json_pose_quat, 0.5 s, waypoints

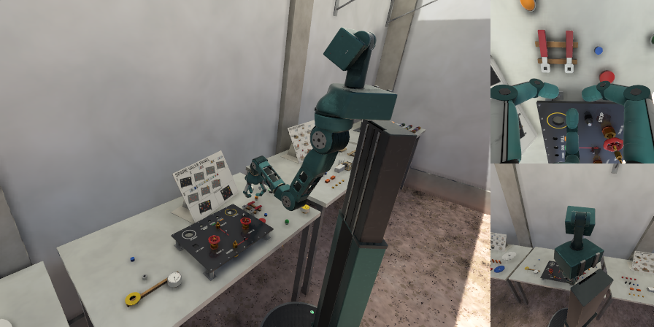R 312 -380 128, 0 1 -100, -28 96 0, 35, tips 0 -30 138, 21 12 136, -21 12 136. Base. Camera 395 870 899, -2 -91 -42, -100 1 4
{"arm": {"position": [0.312, -0.380, 0.128], "rotation": [0.002, -0.142, 0.990, 0.002], "gripper": 0.035, "thumb": [0.000, -0.030, 0.138], "index": [0.021, 0.012, 0.136], "middle": [-0.021, 0.012, 0.136]}, "base": [0.000, 0.000, 0.000]}

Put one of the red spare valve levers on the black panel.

{"arm": {"position": [0.309, -0.395, 0.054], "rotation": [-0.001, -0.128, 0.992, 0.001], "thumb": [0.000, -0.026, 0.137], "index": [0.022, 0.013, 0.137], "middle": [-0.022, 0.013, 0.137]}}
